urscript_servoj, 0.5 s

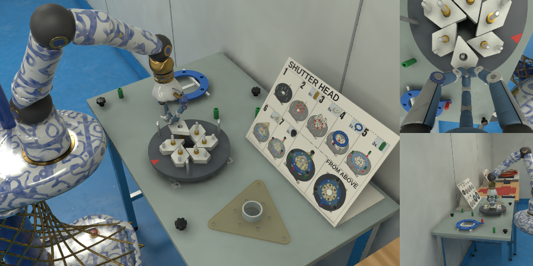R joints 54 30 64 120 -41 51 -137, 448 -26 109, 5 -8 -100, -99 15 -6, 5, tips 0 -10 147, 9 6 147, -9 5 147. Torso joints 534. Base. Camera 278 -1025 994, 18 70 -69, 96 -29 -4
servoj([0.9429, 0.5173, 1.1205, 2.1030, -0.7216, 0.8961, -2.3831])
rq_move(246)
set_thumb([0.000, -0.010, 0.147])
set_index([0.009, 0.006, 0.147])
set_middle([-0.009, 0.005, 0.147])
set_torso([0.534])
set_base([0.000, 0.000, 0.0000])

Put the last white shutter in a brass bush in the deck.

servoj([1.0591, 0.5874, 1.2178, 2.0623, -0.6746, 0.9624, -2.5997])
rq_move(255)
set_thumb([0.000, 0.002, 0.141])
set_index([-0.005, -0.004, 0.138])
set_middle([0.004, -0.002, 0.139])
set_base([0.000, 0.000, -0.0003])
